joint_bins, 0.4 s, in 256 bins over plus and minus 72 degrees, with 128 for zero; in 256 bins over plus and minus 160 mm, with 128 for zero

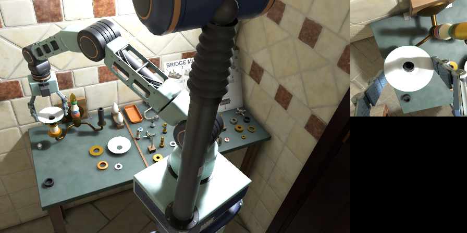R joints -20 60 -4 64 4 56 31, 636 196 174, 0 0 -100, -26 -97 0, 99. Torso joints 423. Base. Camera -355 473 1049, 53 -52 -67, -64 -76 9

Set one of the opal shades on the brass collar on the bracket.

128 131 128 127 128 125 128 174 128 128 128 128
